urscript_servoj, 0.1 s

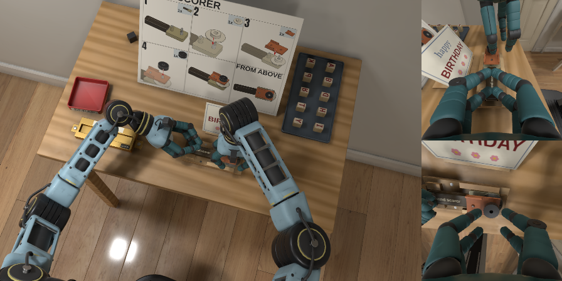R joints 78 3 -74 54 -105 101 -54, 535 -20 867, -13 -3 -99, 23 -97 0, 31, tips 19 -24 131, 19 24 131, -19 23 131, -19 -24 131. L joints 31 26 -21 80 -90 78 -159, 541 91 855, 9 -88 -47, -100 -10 -1, 0, tips 19 6 130, 19 -7 130, -19 -6 130, -19 7 130. Torso joints 631. Base. Camera 177 -91 1964, 33 12 -94, 35 -94 0
servoj([1.3559, 0.0523, -1.2849, 0.9447, -1.8298, 1.7687, -0.9482]) # right
rq_move(183) # right
set_thumb([0.019, -0.024, 0.131]) # right
set_index([0.019, 0.024, 0.131]) # right
set_middle([-0.019, 0.023, 0.131]) # right
set_ring([-0.019, -0.024, 0.131]) # right
servoj([0.5460, 0.4464, -0.3696, 1.4004, -1.5662, 1.3680, -2.7838]) # left
rq_move(255) # left
set_thumb([0.019, 0.006, 0.130]) # left
set_index([0.019, -0.007, 0.130]) # left
set_middle([-0.019, -0.006, 0.130]) # left
set_ring([-0.019, 0.007, 0.130]) # left
set_torso([0.631])
set_base([0.000, 0.000, 0.0000])

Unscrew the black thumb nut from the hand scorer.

servoj([1.3151, 0.0769, -1.2173, 0.9830, -1.8344, 1.7238, -0.2541]) # right
set_thumb([0.019, -0.023, 0.131]) # right
set_index([0.019, 0.023, 0.131]) # right
set_ring([-0.019, -0.023, 0.131]) # right
servoj([0.5454, 0.4448, -0.3721, 1.3935, -1.5697, 1.3671, -2.7881]) # left
set_thumb([0.019, 0.004, 0.130]) # left
set_index([0.019, -0.004, 0.129]) # left
set_middle([-0.019, -0.003, 0.129]) # left
set_ring([-0.019, 0.004, 0.129]) # left
set_base([0.000, 0.000, -0.0003])
